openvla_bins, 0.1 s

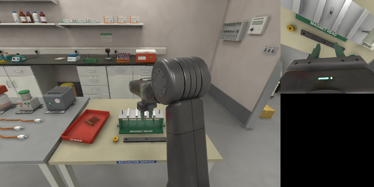R 39 150 753, -1 87 49, 86 -24 46, 47. Camera 625, 0 -89 -46

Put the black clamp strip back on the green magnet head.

129 132 125 127 116 121 109
